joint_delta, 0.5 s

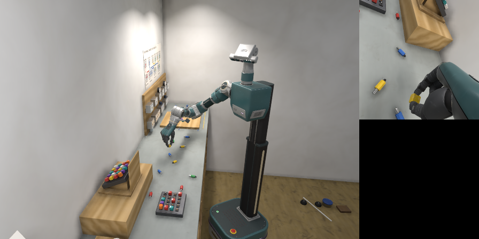R joints 32 39 -35 112 41 -76 19, 539 -120 103, 0 0 -100, 91 41 0, 5, tips 15 32 124, 16 59 125, 7 45 62, -10 43 56, -22 41 50. Torso joints 775. Base. Camera 1033 1190 866, -37 -85 -39, -92 40 0

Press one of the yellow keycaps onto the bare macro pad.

R610329406354488506419495t502518494i502484494m500499501r500500500l500500500 B500500500
